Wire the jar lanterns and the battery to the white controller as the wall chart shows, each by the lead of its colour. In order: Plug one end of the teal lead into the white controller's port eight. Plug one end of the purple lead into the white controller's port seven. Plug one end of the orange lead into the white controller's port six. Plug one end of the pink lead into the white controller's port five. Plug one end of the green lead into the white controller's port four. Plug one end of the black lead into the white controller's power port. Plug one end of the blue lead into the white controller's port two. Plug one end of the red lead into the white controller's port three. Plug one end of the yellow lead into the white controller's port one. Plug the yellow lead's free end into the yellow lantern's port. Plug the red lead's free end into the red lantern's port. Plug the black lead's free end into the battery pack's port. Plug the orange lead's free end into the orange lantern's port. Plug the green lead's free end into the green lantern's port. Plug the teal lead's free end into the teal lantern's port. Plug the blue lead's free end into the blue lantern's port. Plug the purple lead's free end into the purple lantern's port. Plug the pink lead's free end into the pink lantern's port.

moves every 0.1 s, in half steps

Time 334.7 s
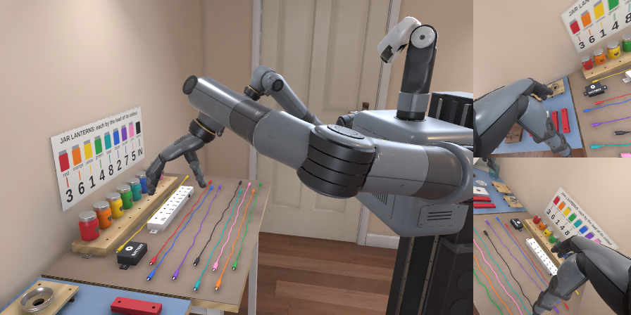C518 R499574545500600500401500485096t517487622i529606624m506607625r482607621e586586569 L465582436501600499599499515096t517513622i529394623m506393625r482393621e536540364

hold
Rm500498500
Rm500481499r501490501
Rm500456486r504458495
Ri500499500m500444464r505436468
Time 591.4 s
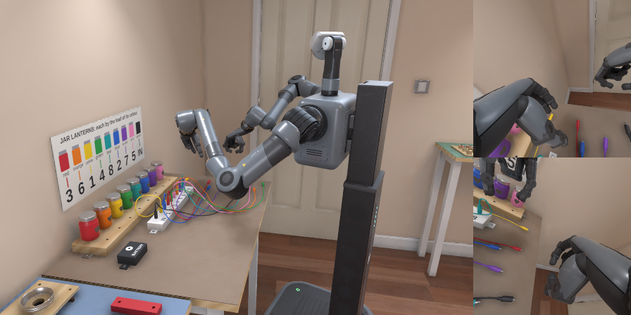C518 R496620629500600500416500554006t518531607i525562609m506544574r487540567e577547681 L457612604531592523545507411047t517498624i525435625m506434624r488467568e498610505

L534500485514472486500
L534500485514472484500
L535500483514472484500
L534500485514472486500
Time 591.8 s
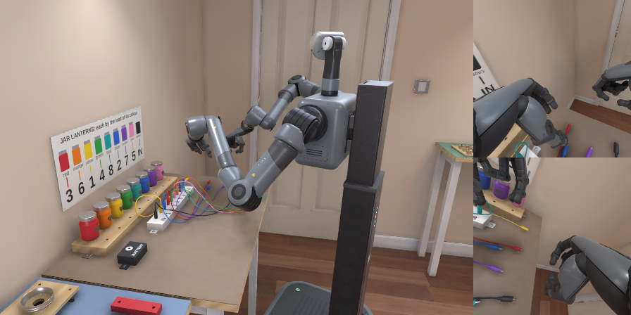C518 R496620629500600500416500554006t518531607i525562609m506544574r487540567e577547681 L465612601534585540564510424047t517498624i525435625m506434624r488467568e509618499

L534500485514472486500
L536498485514472486500
L536498485514472486500
L534498487514474486500
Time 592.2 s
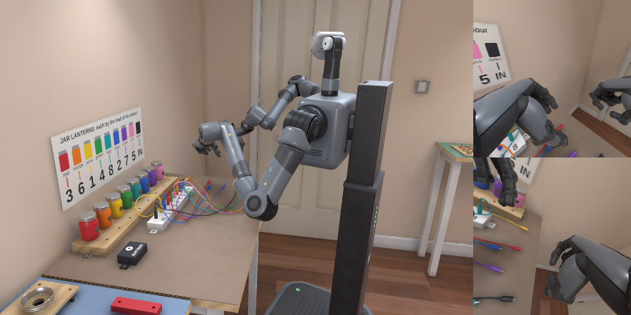C518 R496620629500600500416500554006t518531607i525562609m506544574r487540567e577547681 L472611598532577556580510441047t517498624i525435625m506434624r488467568e522625495

L528496488512478488500
L521496491509484491500
L511498495505492495500
hold
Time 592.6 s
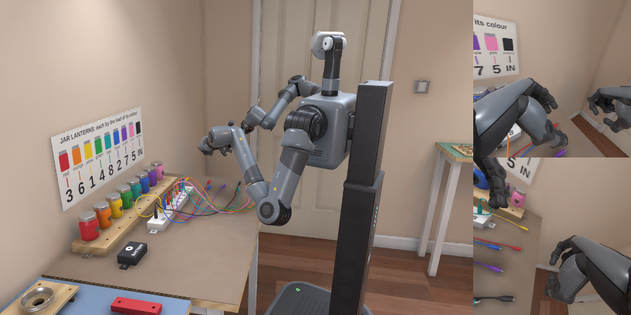C518 R496620629500600500416500554006t518531607i525562609m506544574r487540567e576547681 L477610596529570565588508452047t517498624i525435625m506434624r488467568e531628494

hold
Lt508490500i500499500m500508500
Lt507476500m500514493
Lm500514493
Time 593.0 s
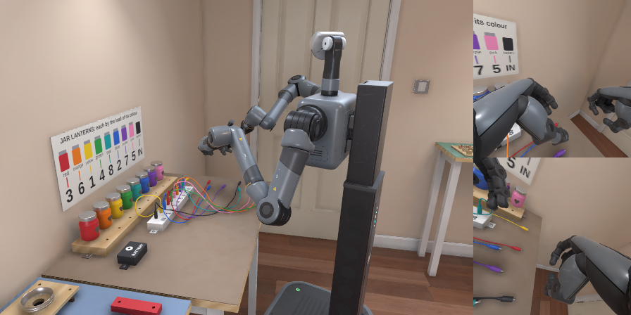C518 R496620629500600500416500554006t518531607i525562609m506544574r487540567e576547681 L476610597530570565587507452035t522490624i525434625m506441623r488467568e531628494

Li500499500m500513492
Lm500512491
Lm500512491
Lm500511490
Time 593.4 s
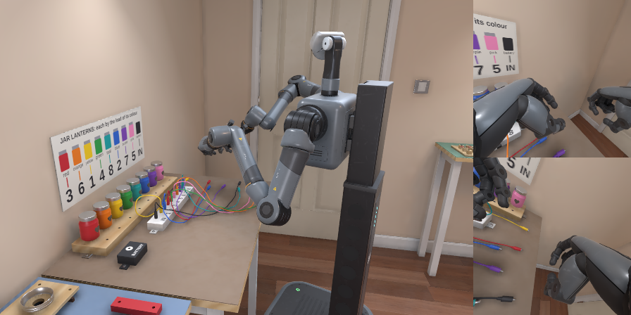C518 R496620629500600500416500554006t518531607i525562609m506544574r487540567e576547681 L476610597530570565587507452013t524475624i525433625m506457611r488467568e531628494

Lm500510490
Lm500509489
Lm500507491
Lm500504492
